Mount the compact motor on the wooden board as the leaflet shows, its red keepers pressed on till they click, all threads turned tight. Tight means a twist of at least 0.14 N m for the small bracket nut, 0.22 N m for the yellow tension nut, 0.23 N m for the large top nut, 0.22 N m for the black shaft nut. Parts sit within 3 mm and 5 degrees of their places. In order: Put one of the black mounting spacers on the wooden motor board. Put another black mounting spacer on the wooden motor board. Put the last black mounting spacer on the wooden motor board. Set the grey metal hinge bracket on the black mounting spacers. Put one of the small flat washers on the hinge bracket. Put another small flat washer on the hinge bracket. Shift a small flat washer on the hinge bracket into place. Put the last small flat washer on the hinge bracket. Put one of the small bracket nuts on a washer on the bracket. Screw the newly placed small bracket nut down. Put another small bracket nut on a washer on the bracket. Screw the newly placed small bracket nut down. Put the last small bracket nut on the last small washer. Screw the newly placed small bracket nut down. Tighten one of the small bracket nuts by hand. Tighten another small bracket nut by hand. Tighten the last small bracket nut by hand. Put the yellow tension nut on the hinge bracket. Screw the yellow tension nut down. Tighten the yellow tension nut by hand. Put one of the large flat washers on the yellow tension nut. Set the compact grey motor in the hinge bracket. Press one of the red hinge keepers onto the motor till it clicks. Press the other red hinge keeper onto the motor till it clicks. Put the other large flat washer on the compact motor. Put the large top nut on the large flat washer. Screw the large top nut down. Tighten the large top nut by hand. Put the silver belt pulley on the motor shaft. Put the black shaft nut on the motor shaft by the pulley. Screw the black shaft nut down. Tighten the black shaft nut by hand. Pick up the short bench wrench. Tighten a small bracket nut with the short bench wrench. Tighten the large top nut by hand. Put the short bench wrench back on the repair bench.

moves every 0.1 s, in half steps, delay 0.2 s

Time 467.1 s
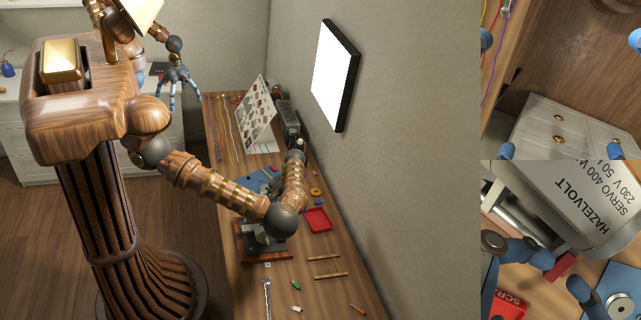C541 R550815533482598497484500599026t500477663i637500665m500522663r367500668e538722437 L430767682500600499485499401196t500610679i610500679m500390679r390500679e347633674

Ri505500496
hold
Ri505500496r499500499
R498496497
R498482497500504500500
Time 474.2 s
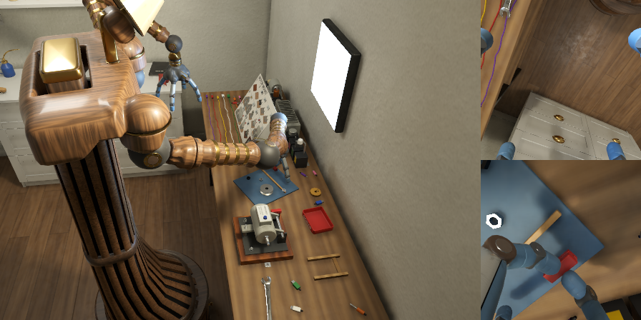C541 R554831623500600501582499557009t500486663i628500672m500514663r383500677e534733520 L430767682500600499485499401196t500610679i610500679m500390679r390500679e347633674

R498454401499480503500e536478406
R499454398499478503500e530478407
R499454398498478504500e523478407
R501456397498478504500e517478405
R499456398499478503500e513476406
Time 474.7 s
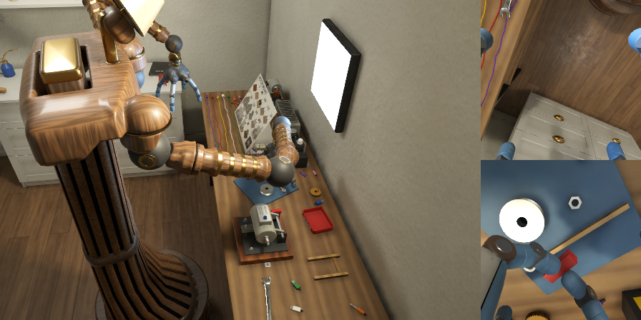C541 R554820597499600501569500572009t500486663i628500672m500514663r383500677e544728491 L430766682500600499485499401196t500610679i610500679m500390679r390500679e347633674

R501454397499478503500e508474409
R501454397498478504500e503472409
R499454398498478504500e499470409
R500456400499480503500e494468410
R502456398499478503500
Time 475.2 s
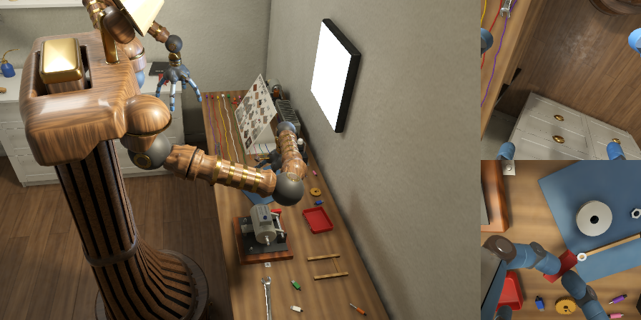C541 R554808569498600501553501585009t500486663i628500672m500514663r383500677e546721463 L430767682500600499485499401196t500610679i610500679m500390679r390500679e347633674

R501454397499478503500
R499454398499478503500
R501454397499478503500e475462412
R502456398499478503500e471458414
R502454398499478503500
